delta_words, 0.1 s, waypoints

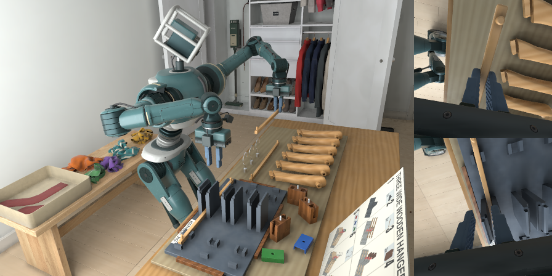R -3 508 962, 0 100 -1, 87 -1 -49, 26. L 313 504 1464, 0 100 -1, 87 0 -49, 11. Base. Camera 678, -2 40 92, 100 6 0

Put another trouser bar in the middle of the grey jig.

R down 1 tipaway 1 L near 1 close 11 B501474482
